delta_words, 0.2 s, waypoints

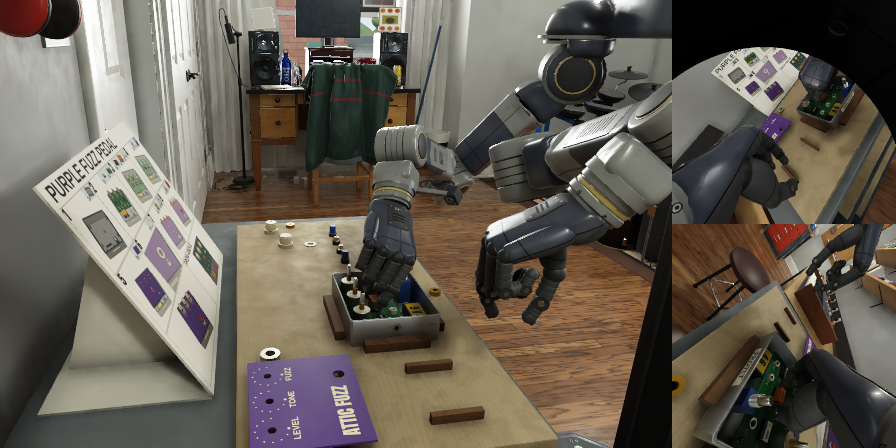R 62 358 677, -35 93 -8, 16 -3 -99, 10, tips 14 29 124, 15 63 125, 7 45 63, -10 43 56, -22 42 51. L 191 274 495, -2 100 1, 97 3 -25, 12, tips 15 -28 125, 15 -66 126, 6 -44 74, -10 -40 66, -21 -39 60. Base. Camera 405, 0 34 94, 100 -1 0

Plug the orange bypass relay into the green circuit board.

R right 0 open 4t500497500i500502500m500500500r500501500l500499500 L right 0 tipaway 0 open 1t500500500i500500500m500500500r500500500l501500500 B500500500
